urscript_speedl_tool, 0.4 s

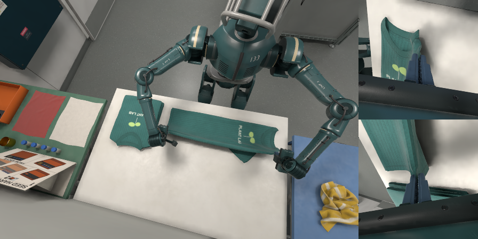R -139 992 297, 11 89 45, -20 47 -86, 4. L 478 991 158, 11 88 46, -20 47 -86, 3. Base. Camera 1886, -6 93 35, 100 6 0

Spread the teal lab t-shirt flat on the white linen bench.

speedl(in_tool([-0.002, -0.091, -0.051, -0.01, 0.00, 0.00]), a=5) # right
rq_move(252) # right
speedl(in_tool([-0.001, -0.090, -0.048, -0.04, -0.01, 0.01]), a=5) # left
rq_move(253) # left
set_base([0.000, 0.000, 0.000])
